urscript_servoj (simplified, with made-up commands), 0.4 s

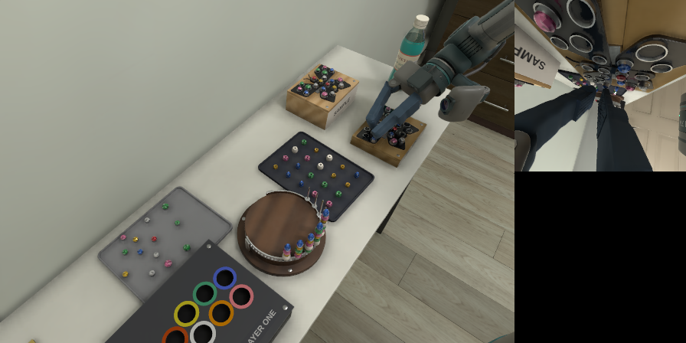R joints 69 67 77 46 83 -151, 386 -428 55, 49 70 -51, -82 57 -1, 9. Torso joints 103. Base. Camera 410 145 565, 25 -58 -78, -92 -39 0
servoj([1.2019, 1.1643, 1.3397, 0.8046, 1.4403, -2.6295])
rq_move(229)
set_torso([0.103])
set_base([0.000, 0.000, 0.0000])

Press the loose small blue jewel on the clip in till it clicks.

servoj([1.1982, 1.1820, 1.3291, 0.8043, 1.4316, -2.6298])
rq_move(228)
set_base([0.000, 0.000, -0.0001])
